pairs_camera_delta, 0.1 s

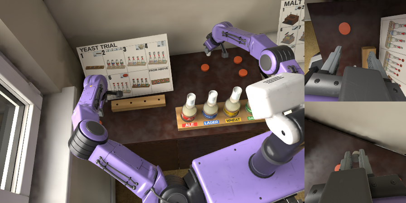R 295 -271 1389, -9 20 98, 82 -54 18, 21. L -230 26 1231, -4 44 90, 17 -88 44, 64. Base. Camera 1193, -11 -46 -88

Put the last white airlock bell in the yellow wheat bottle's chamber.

R: position x=+0 y=+0 z=+0 grip=-21 | L: position x=-42 y=+35 z=+14 rotation rx=-1.6 ry=-6.0 rz=-9.2
